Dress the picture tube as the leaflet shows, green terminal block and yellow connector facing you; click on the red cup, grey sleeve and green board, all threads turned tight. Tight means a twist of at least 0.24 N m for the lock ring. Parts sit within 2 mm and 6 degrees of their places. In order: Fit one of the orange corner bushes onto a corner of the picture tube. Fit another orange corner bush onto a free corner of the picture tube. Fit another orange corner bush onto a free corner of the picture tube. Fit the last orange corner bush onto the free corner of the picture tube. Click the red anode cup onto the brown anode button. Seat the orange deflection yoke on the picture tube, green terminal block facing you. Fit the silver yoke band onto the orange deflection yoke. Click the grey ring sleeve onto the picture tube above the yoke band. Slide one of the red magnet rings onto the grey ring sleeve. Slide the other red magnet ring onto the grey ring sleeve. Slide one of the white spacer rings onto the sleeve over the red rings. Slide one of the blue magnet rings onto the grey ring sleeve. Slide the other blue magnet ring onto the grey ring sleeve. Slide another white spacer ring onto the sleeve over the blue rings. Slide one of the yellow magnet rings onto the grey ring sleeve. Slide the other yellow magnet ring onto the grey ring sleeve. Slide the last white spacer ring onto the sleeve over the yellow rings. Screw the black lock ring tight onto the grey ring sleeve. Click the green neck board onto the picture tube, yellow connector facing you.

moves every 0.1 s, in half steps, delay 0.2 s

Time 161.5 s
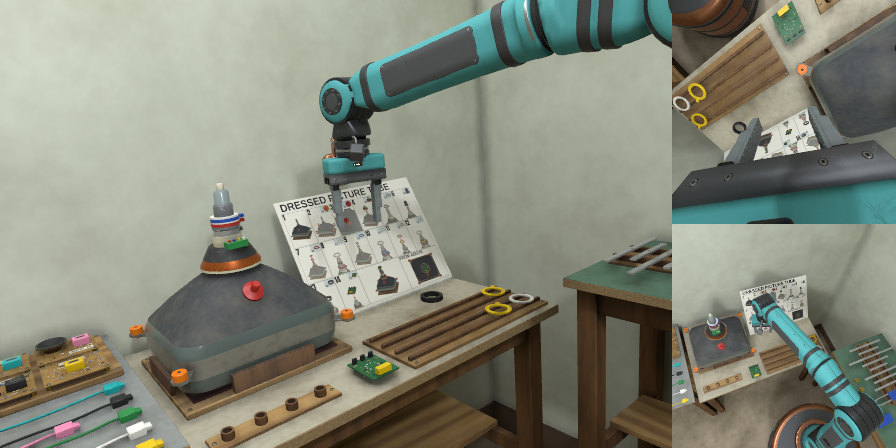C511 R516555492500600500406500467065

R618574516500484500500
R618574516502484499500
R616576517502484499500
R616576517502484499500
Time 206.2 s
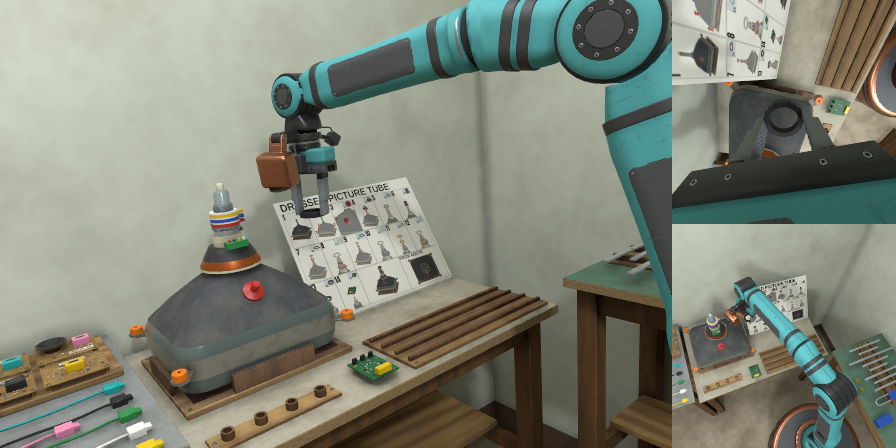C511 R482541500500600500590500456049

R405416447500468500500
R405416447500466500500
R405418447498466501500
R411430449498466501500
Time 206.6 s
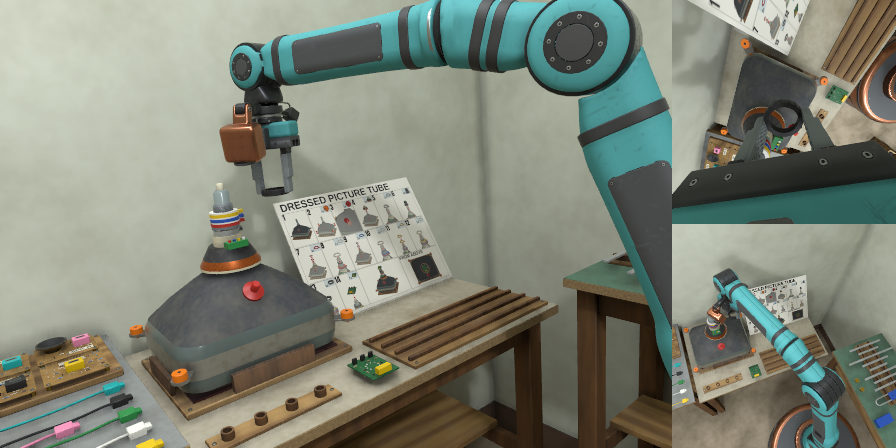C511 R465527491501600500597499474049

R418450454498468501500
R437480464501472502500
R460506476501478502500
R482516487501486502500
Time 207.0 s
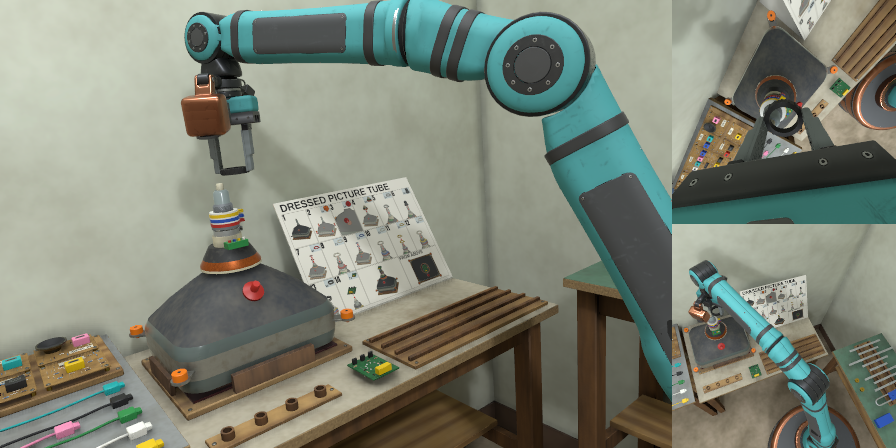C511 R450516483501600500600499493049

R494514494500492500500
hold
hold
hold
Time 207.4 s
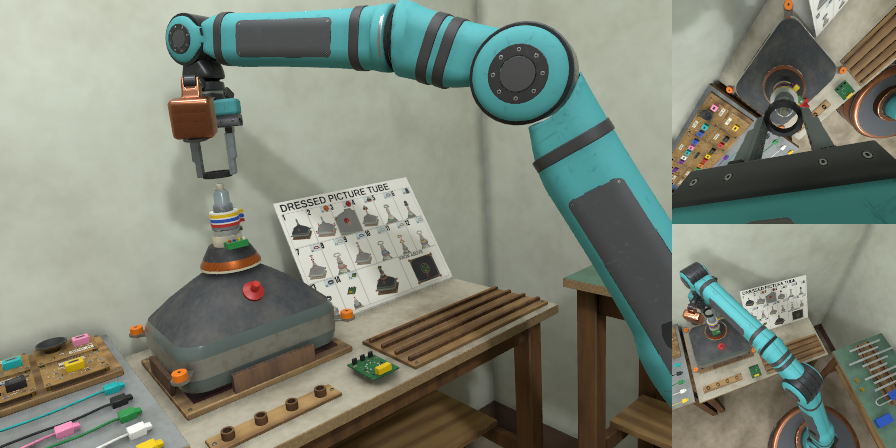C511 R446519480500600500600500502049

R504498500
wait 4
R504496500
hold
hold
R505508497
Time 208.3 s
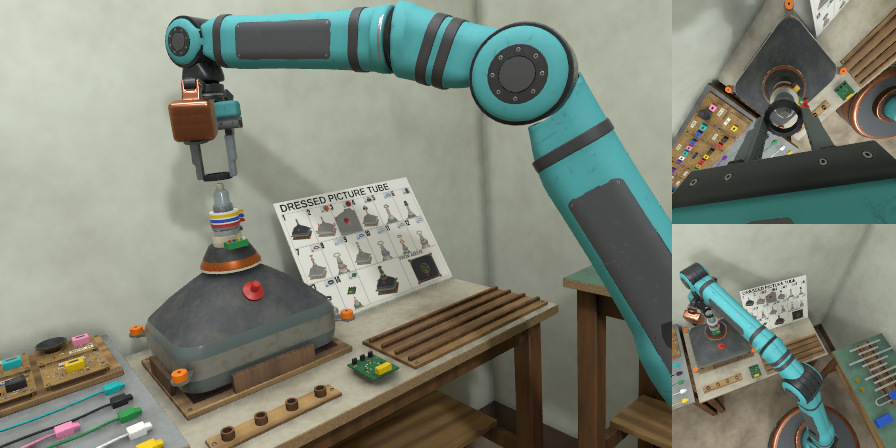C511 R446519481500600500600500502049

R505520497
R504542495
R504556498
R504558498498500501500
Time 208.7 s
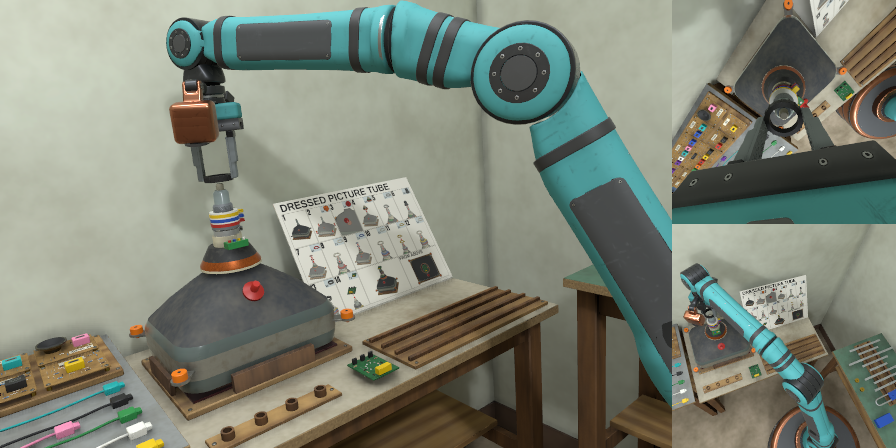C511 R446522480500600500600500502049

R502546499
R502530499
R502516499
hold
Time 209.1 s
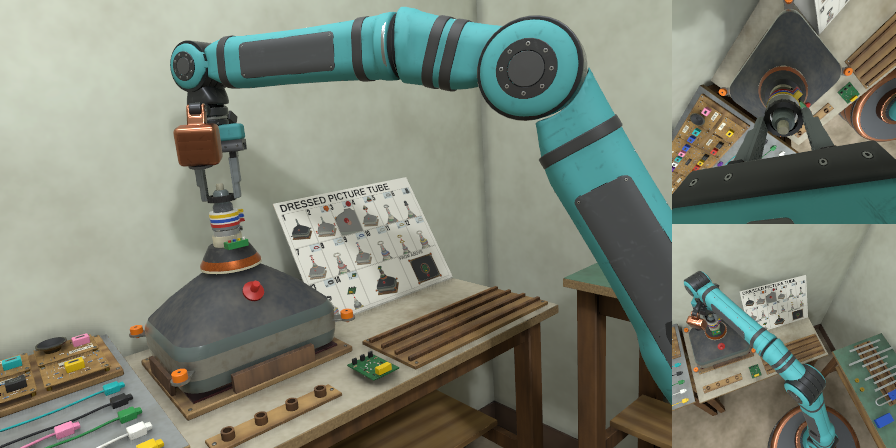C511 R446531480500600499600500502049

hold
R502498499500542500500
R503498501502584499500
R503498501502618499500
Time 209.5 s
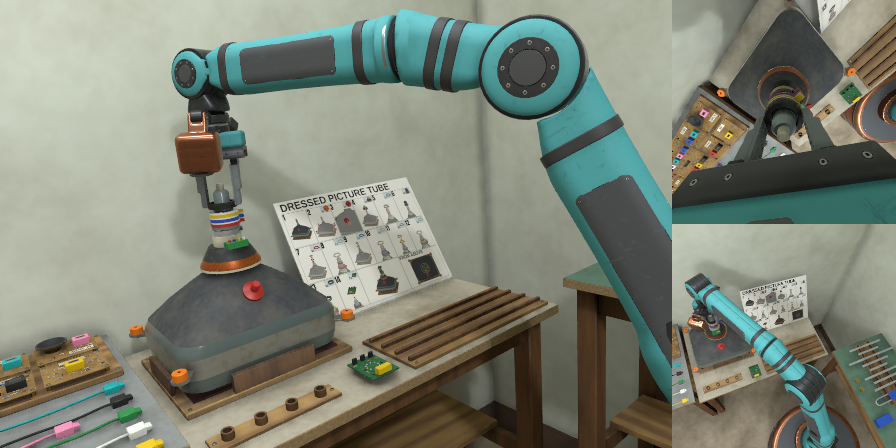C511 R446532480500600499600500498049

R503498501501628502500
R503498501500630500500
R503498501502632499500
R503498501502632499500
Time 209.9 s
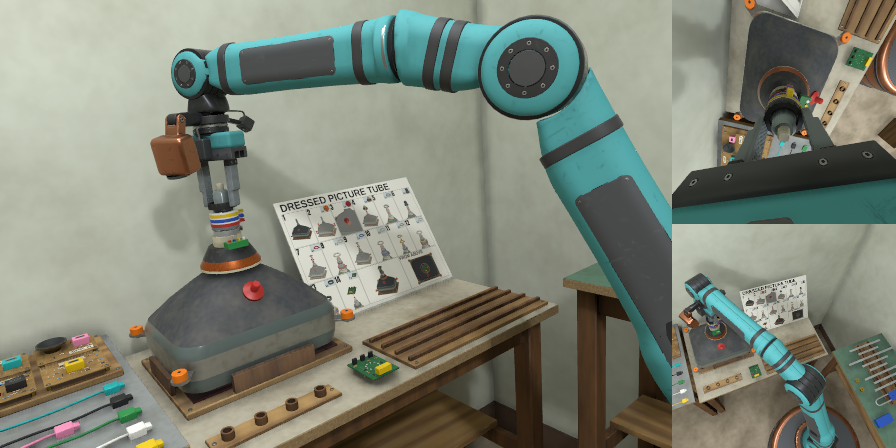C511 R446532480500600499575500433049

R503498501502632499500
R503498501500630500500
R503498501500630500500
R503498501500630500500
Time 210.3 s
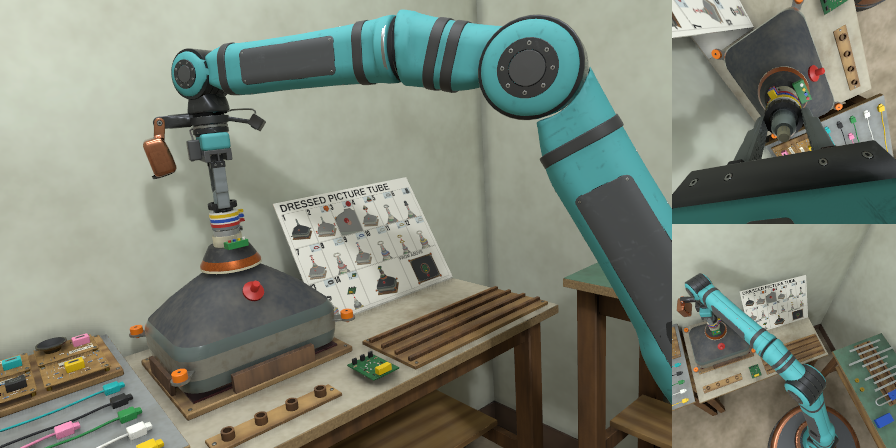C511 R446532480500600500517500401049

R504498503502632499500
R504498503500632500500
R505498502500632500500
R505498502500630500500
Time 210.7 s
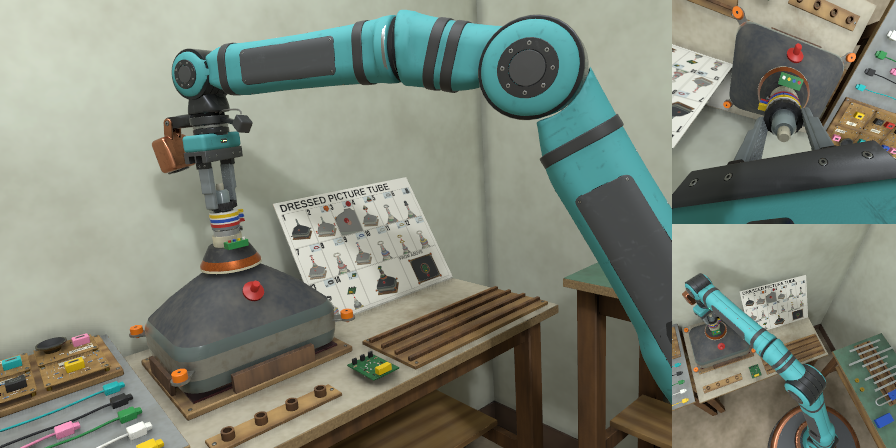C511 R446532481500600500444500417049

R504498500499630498500
R504498500499630498500
R504498500500632500500
R504498500500632500500
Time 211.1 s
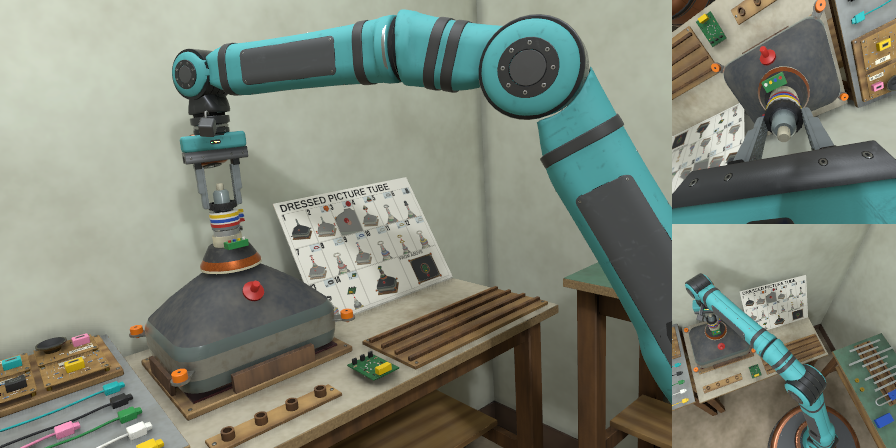C511 R446532481500600500401500488049

R504498500500632500500
R504498500500630500500
R504498500500630500500
R504498500500630500500
